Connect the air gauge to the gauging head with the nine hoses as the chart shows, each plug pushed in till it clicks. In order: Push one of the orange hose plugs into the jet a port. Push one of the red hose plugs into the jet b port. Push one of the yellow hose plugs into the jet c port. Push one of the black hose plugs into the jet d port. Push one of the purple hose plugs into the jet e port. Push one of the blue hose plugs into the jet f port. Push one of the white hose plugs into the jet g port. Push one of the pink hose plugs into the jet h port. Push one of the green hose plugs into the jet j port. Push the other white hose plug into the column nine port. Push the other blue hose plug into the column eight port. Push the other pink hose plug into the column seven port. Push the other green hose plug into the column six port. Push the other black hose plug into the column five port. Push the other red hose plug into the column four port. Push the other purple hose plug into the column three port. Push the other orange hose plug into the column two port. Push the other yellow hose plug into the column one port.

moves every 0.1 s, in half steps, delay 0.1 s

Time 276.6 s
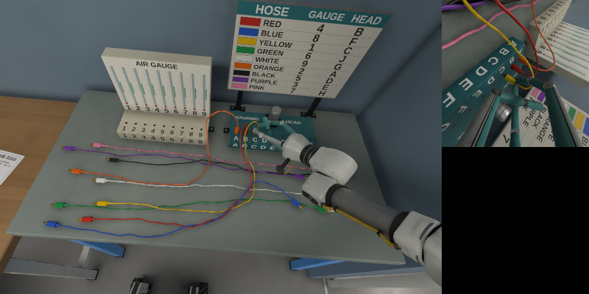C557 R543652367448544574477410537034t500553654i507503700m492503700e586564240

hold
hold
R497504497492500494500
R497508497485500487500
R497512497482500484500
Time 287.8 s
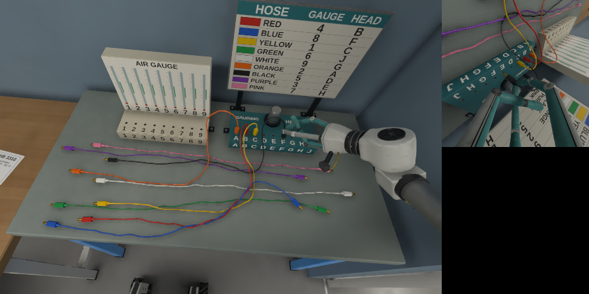C557 R562642358450560563464420548035t500553654i507506700m492505701e592567227

R455532527514512509500e497522521
R462528523e491506531
R475520516504504501500e492500528
R484512510502502500500
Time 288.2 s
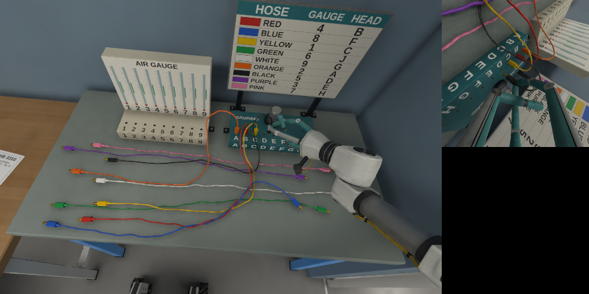C557 R554647364452548573475412541035t500553654i507506700m492505701e592571228

hold
R494500501
R496498499e498494509
hold
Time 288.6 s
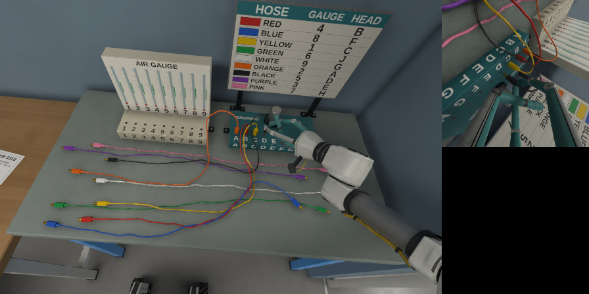C557 R552649366452548574476412541035t500553654i507506700m492505701e591571231

hold
hold
hold
R499502494506500499500e502504500
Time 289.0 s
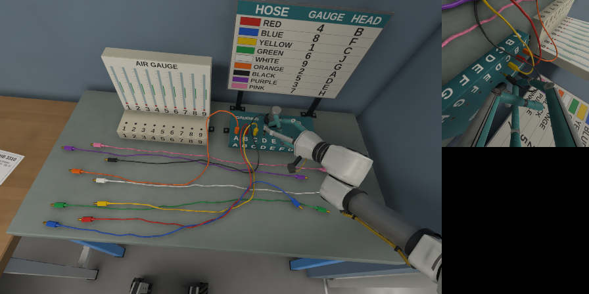C557 R552649366452548574475412541035t500553654i507506700m492505701e591570231

R500508492510500498500e503512497
R500512492510500498500e501512498
R500508498e497502507
R496506501e495496513
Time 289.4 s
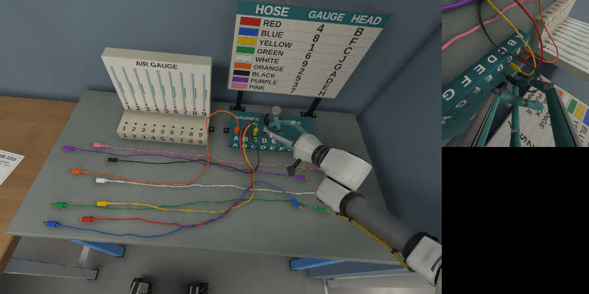C557 R552650365453545576475411537035t500553654i506506700m492505701e591571230

R497504503e493496516
R498506500e495498513
R499508496e496498511
R499508494e496496511
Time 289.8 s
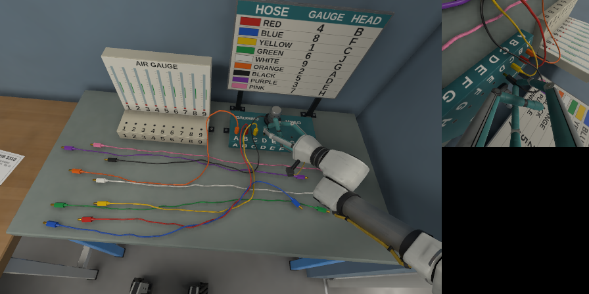C557 R552652366453544576475410536035t500553654i506506700m492505701e591571232

R497506495e496496509
Re496496509
hold
hold
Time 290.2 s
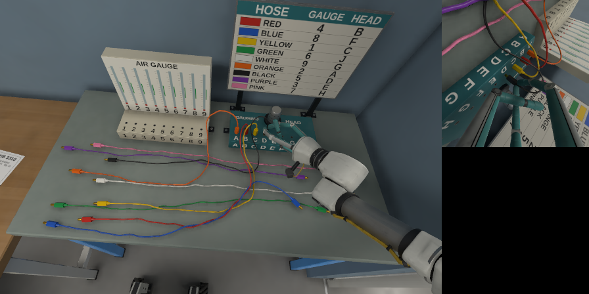C557 R552653365453544576475410536037t500553654i507508700m492507701e590570232

R498500499
hold
hold
R498502499493500496500
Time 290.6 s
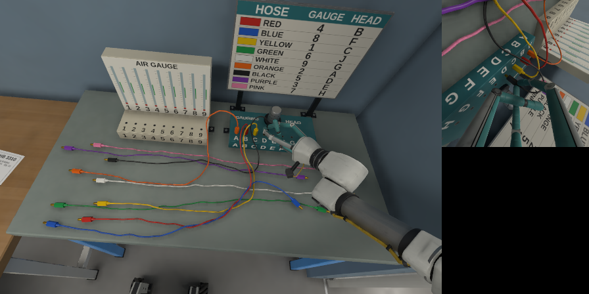C557 R552653365453544576475410536037t500553654i507508700m492507701e590570233

R498504499484500493500e479452536
R498508499479500490500
R501514498477502489500
R503520495
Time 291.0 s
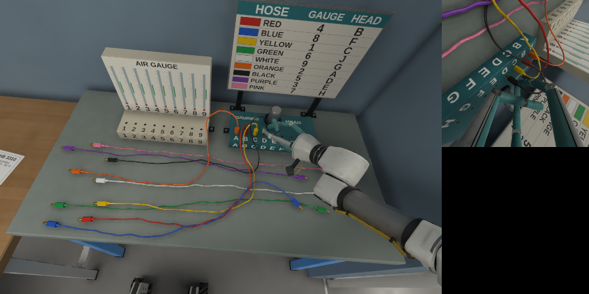C557 R552654365454552572471414543040t500553654i507510701m492510701e588564236

R504526493
R504530491
R504532493496500499500
R504530493
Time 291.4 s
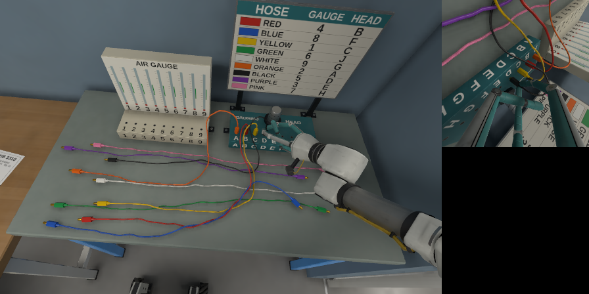C557 R552656365456555570470417547045t500553654i507515701m492516701e586561239

R504528493i490488496m511487496
R504526491i489488496m511487496
R504524491
R503518493m511488496
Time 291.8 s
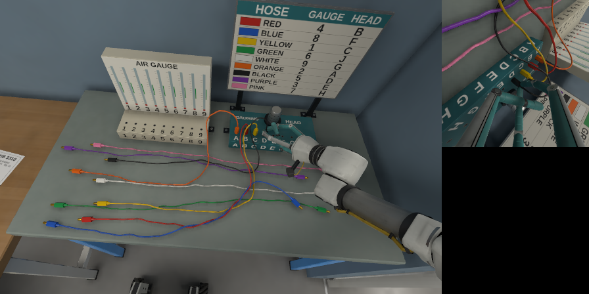C557 R553658364455555570470417547048t500553654i507517701m492517701e586562240

hold
hold
R500504498
R495492503
R493482506
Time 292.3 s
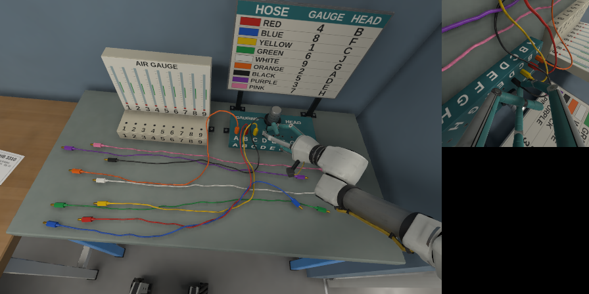C557 R553658364455556570470417547047t500553654i507516701m492516702e586562240

R491478506
R493482504i489494496m511494496
R494486501i489499497m510498497
Ri490502497m510501497
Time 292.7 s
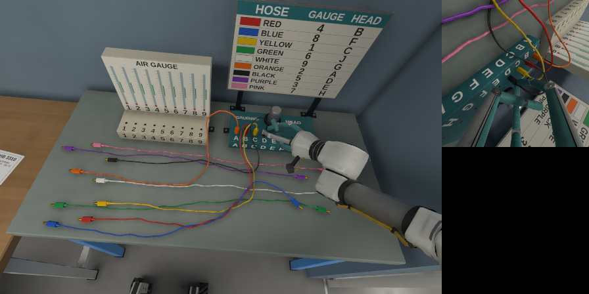C557 R552655365456557569470418548037t500553654i507507701m492508701e585558241

hold
hold
Ri507504500m496502500
Ri511506500m495503500
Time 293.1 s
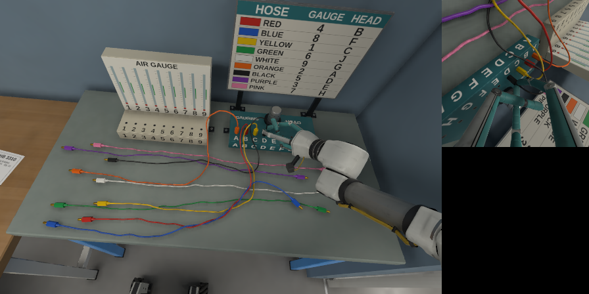C557 R552655365456557569469418549037t500553654i507507700m492507701e585558241

Ri513507500m493504500
Ri503500500m497501500
Ri497496499m500498499
Ri495495499m501497499
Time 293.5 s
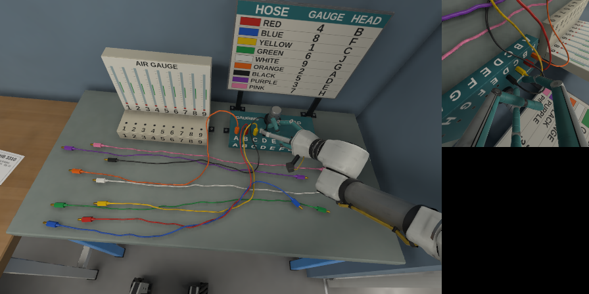C557 R552654366456557569470418548049t500553654i518512700m486511701e585558241

hold
hold
Ri499499500
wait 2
R501490496
R502480491498498499500
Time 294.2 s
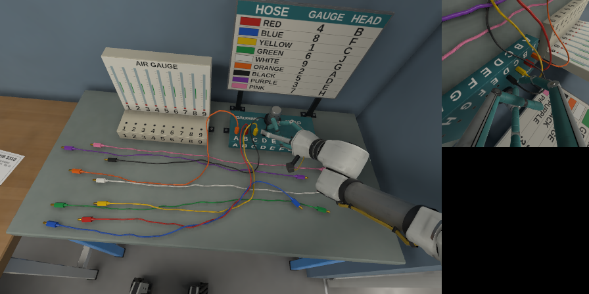C557 R552655365456557569470418548043t500553654i513508699m487508700e585558241

R505462485492494494500
R509446475485488487500
R513430466472478476500e409364558
R519422457459470466500e382358568
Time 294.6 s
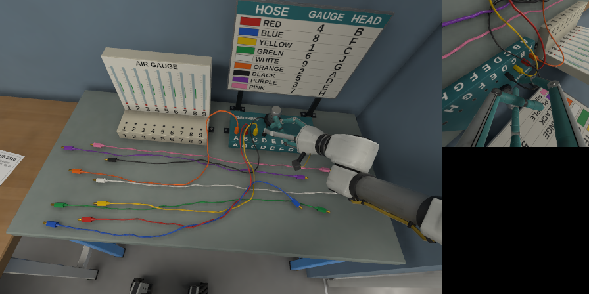C557 R553649362455563564464422551043t500553654i513508699m487508700e582549242

R519426450453466457500e375378570
R516440443450462452500e394416557
R510460436449460446500e431456539
R509480432450460442500e465488527
